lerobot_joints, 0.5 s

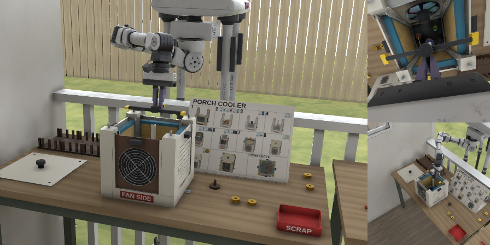R joints 47 108 -87 98 -80 85 52, 787 31 286, 17 0 -99, -1 -100 0, 9. Torso joints 657. Base. Camera 2147 493 658, -93 -25 -29, -27 96 3
{"j1.pos": 47.4, "j2.pos": 108.0, "j3.pos": -86.6, "j4.pos": 97.9, "j5.pos": -79.5, "j6.pos": 84.7, "j7.pos": 52.3, "grip.pos": 8, "t1.pos": 656.5, "forward.pos": 0.0, "left.pos": 0.0, "turn_left.pos": 0.0}

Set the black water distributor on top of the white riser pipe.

{"j1.pos": 48.1, "j2.pos": 105.7, "j3.pos": -89.2, "j4.pos": 99.6, "j5.pos": -82.2, "j6.pos": 82.0, "j7.pos": 52.3, "grip.pos": 0, "t1.pos": 656.6, "forward.pos": 0.1, "left.pos": 0.0, "turn_left.pos": 0.0}
